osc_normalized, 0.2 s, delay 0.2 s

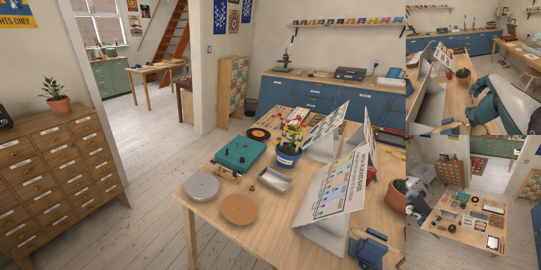R 640 -322 334, 33 52 -79, 84 -54 0, 30, tips 15 24 124, 24 69 125, 7 69 125, -10 40 66, -21 40 59. Base. Head 37 30. Camera 77 52 696, 68 53 -52, 61 -79 -2

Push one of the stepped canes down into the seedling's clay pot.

[0.000, 0.002, 0.001, 0.000, 0.000, 0.000, 0.37, 0.000, 0.000, 0.000, 0.000, 0.000, 0.000, 0.000, 0.000, 0.000, 0.000, 0.000, 0.000, 0.000, 0.000, 0.000, -0.029, -0.102, 0.039, 0.000, 0.000]
